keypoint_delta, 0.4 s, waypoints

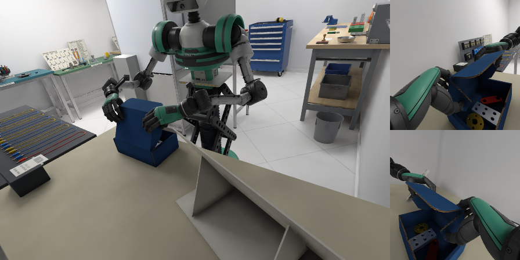R -357 373 798, 48 77 -43, -6 -45 -89, 53, tips 16 13 125, 21 82 125, 5 80 125, -13 81 121, -27 83 109. L -201 374 692, -58 77 27, 79 47 39, 50, tips 15 -16 124, 21 -80 125, 4 -80 125, -12 -76 121, -28 -78 109. Base. Camera 1333, -6 51 86, 99 11 0

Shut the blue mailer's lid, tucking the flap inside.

R522541538464495437475469466t499502500i500496500m500500500r500500500l500500500 L525539533455490446481473468t500496500i500505500m500502500r500503500l500503500 B500500500
